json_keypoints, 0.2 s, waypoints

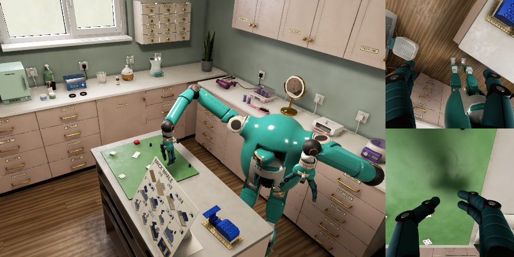R 317 -550 96, 1 1 -100, 42 91 2, 34, tips 0 -28 146, 12 23 147, -12 23 147. L 399 184 266, 0 -1 -100, 0 -100 1, 126, tips 0 75 145, 12 -74 147, -12 -74 147. Base. Camera 1460 160 1105, -78 -38 -50, -46 89 5
{"right": {"points": [316.4, -552.1, 216.0, 306.0, -574.7, 95.5, 328.3, -526.0, 96.4], "thumb": [0.0, -27.7, 145.6], "index": [11.5, 22.9, 146.6], "middle": [-11.5, 22.9, 146.6]}, "left": {"points": [399.1, 184.2, 385.7, 399.1, 110.5, 266.1, 399.0, 256.6, 265.3], "thumb": [0.0, 75.1, 145.4], "index": [11.5, -74.0, 146.6], "middle": [-11.5, -74.0, 146.6]}, "base": [0.0, 0.0, 0.000]}

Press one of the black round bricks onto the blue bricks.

{"right": {"points": [259.0, -660.4, 205.9, 253.5, -677.1, 85.6, 268.5, -640.4, 86.3], "thumb": [0.0, -23.6, 145.3], "index": [11.5, 18.9, 145.6], "middle": [-11.5, 18.9, 145.6]}, "left": {"points": [399.3, 184.0, 385.6, 399.3, 110.4, 265.9, 399.2, 256.5, 265.2]}, "base": [0.0, -0.4, 0.001]}
